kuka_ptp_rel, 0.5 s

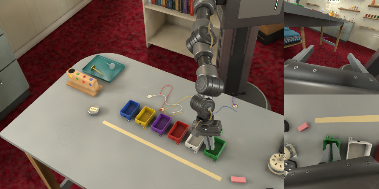R joints 94 19 -127 27 -51 35 -41, 773 -372 903, 32 15 -94, -35 -90 -26, 8. L joints 52 38 -99 69 -8 60 -143, 473 138 745, -14 -98 -13, -99 14 -3, 110. Torso joints 698. Camera 1514 -609 2062, -68 -2 -73, 7 99 -8

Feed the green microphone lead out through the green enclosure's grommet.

R: PTP_REL {A1 0.40, A2 1.32, A3 2.86, A4 2.71, A5 -0.78, A6 -5.06, A7 0.43}
R: GRIP(16.0)
L: PTP_REL {A1 0.01, A2 0.03, A3 -0.01, A4 0.12, A5 0.00, A6 -0.09, A7 -0.01}
